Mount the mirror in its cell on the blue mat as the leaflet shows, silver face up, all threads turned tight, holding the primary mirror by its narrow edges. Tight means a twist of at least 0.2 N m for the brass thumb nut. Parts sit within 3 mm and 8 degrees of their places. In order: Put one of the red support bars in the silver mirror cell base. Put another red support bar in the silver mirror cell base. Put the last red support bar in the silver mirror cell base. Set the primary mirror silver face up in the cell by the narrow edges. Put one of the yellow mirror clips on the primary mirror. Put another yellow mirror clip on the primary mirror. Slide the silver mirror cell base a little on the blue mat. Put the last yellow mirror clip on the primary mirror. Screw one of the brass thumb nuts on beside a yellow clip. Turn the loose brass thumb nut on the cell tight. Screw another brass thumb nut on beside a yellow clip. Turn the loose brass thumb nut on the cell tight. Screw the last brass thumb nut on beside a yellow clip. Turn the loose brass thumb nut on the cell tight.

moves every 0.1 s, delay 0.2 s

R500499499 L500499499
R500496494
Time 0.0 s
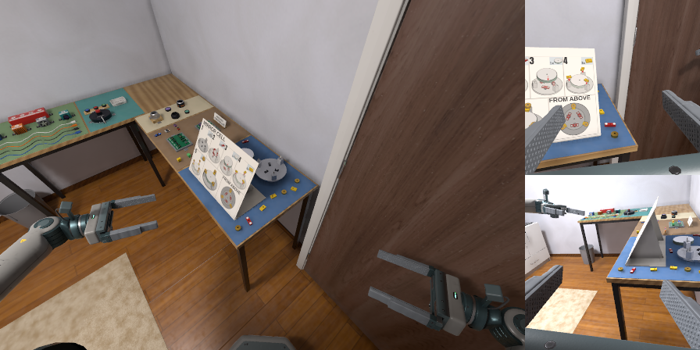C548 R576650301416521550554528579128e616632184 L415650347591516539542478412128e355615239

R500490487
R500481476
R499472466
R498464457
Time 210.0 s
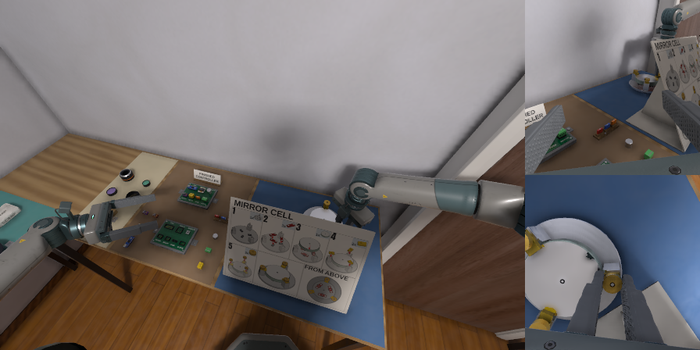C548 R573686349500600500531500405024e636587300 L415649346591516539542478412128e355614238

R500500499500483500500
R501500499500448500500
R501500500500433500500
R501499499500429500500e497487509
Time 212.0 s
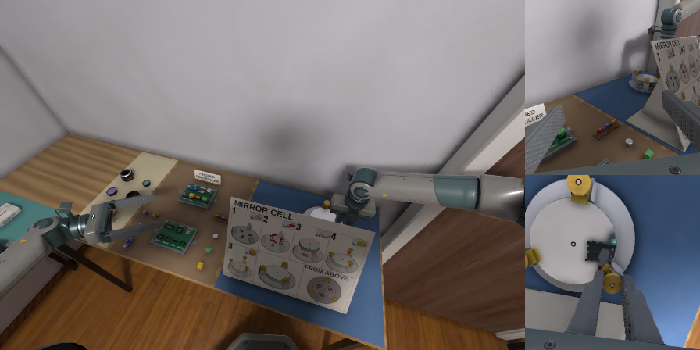C548 R573686349500600500590500457024e635583303 L415650346591516539542478412128e355614238

R500499499500573500500
R500499499500573500500e499513495
R501500500500569500500
R501500500500550500500
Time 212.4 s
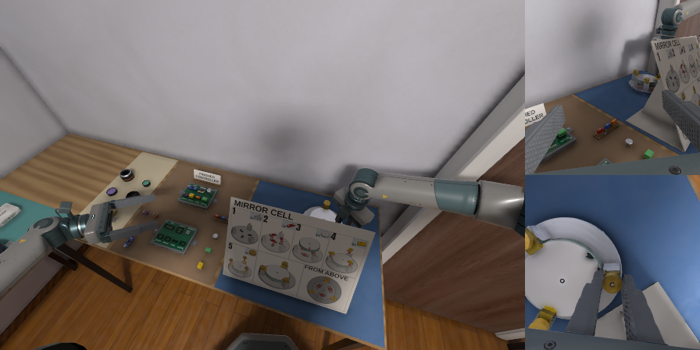C548 R573686349499600500531500405024e636587300 L415650346591516539542478412128e355614238

R501500499500529500500
hold
hold
hold
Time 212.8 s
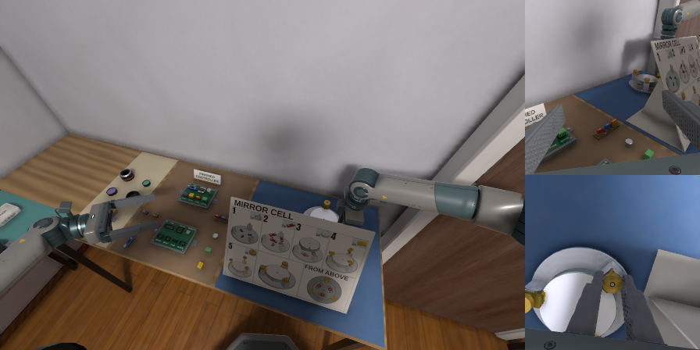C548 R573686349499600500479500402024e636589299 L415649346591516539542478412128e355614238

hold
R501500499500500500511
hold
hold
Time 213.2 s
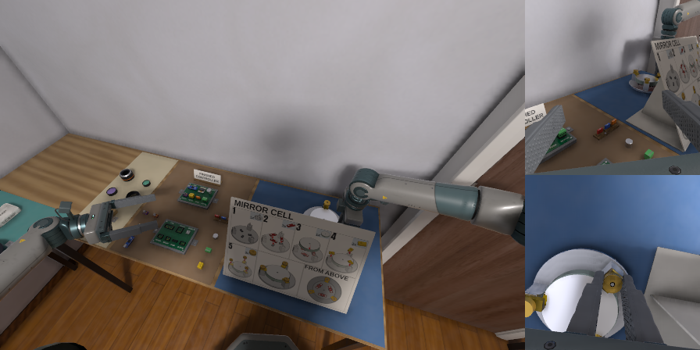C548 R573686349500600500478500403028e636589299 L415650346591516539542478412128e355614238

R500499499
R500494500
R500486500
R503473501
R507461501
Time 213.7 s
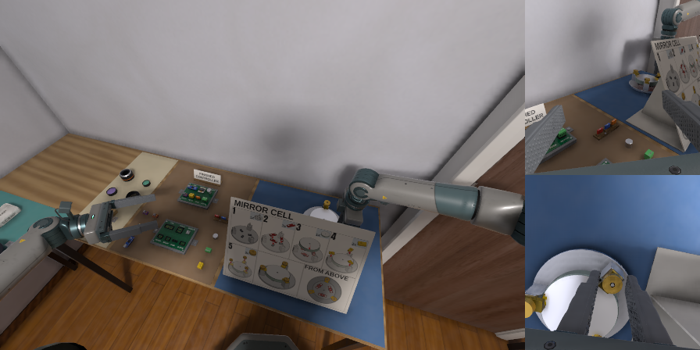C548 R573686349500600500478500403035e636588299 L415649346591516539542478412128e355614238

R517451500e516472495
R528446498
R539446496
R544450495
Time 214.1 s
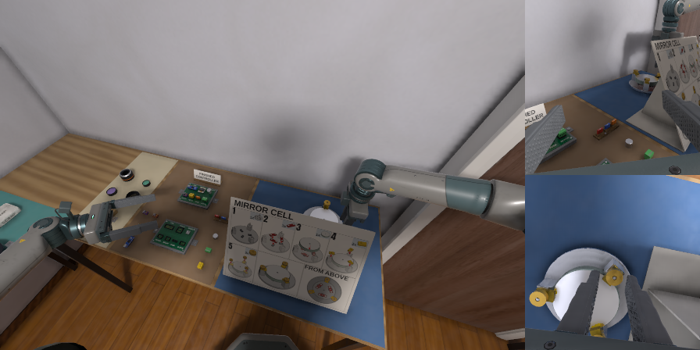C548 R576673349500600500478500403035e641581297 L415649346591516539542478412128e355614238

R541459495
R534468495
R524479497
R514488498
